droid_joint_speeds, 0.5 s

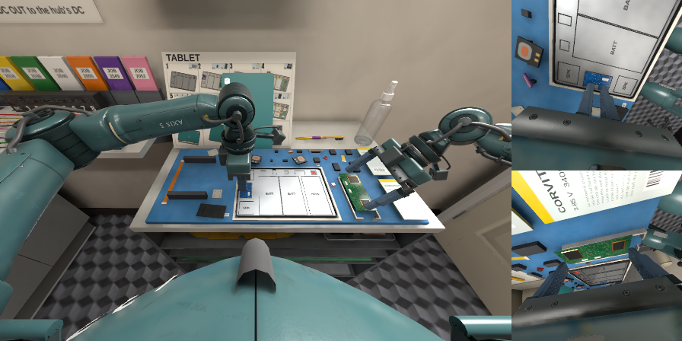R joints 89 79 -92 111 -60 70 -66, 391 -271 44, 0 57 -82, -100 -1 -1, 110. L joints 86 22 -82 106 -91 97 -6, 398 34 45, 0 0 -100, -100 0 0, 13. Torso joints 259. Base. Head 0 46. Camera 110 0 388, 70 0 -72, 0 -100 0

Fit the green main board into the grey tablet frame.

[0.01, -0.01, -0.07, -0.02, 0.00, -0.05, -0.04, 0.13, 0.29, 0.29, 0.07, 0.08, 0.32, 0.10, 0.96, 0.65, 0.001, 0.000, 0.000, 0.000, 0.00, 0.00]
